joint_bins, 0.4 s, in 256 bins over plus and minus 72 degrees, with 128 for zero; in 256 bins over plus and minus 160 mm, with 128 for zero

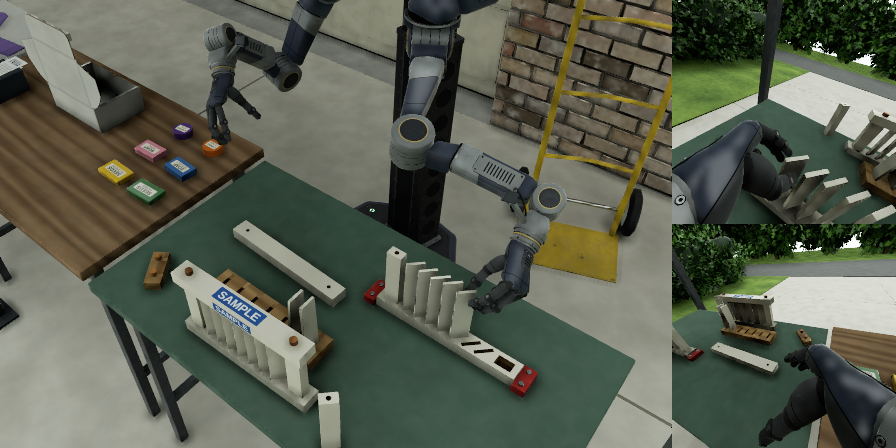R joints 20 32 -28 102 52 -87 22, 482 -21 183, -22 60 -77, 94 34 0, 96, tips 15 -12 123, 21 106 124, 4 106 125, -13 107 122, -28 104 102. L joints 46 73 93 64 -16 -89 -39, 369 698 137, 68 -34 -65, -47 -88 -3, 22, tips 15 -29 124, 24 -65 125, 6 -65 125, -10 -40 66, -21 -39 59. Torso joints 553. Base. Camera 1039 1205 1109, -41 -60 -69, -82 58 -2

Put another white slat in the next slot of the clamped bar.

128 128 128 128 128 128 128 255 128 128 128 128 128 128 128 128 128 128 128 128 128 128 128 132 132 125 128 125 123 130 58 128 128 128 128 128 128 128 128 128 128 128 128 128 128 128 128 128 128 128
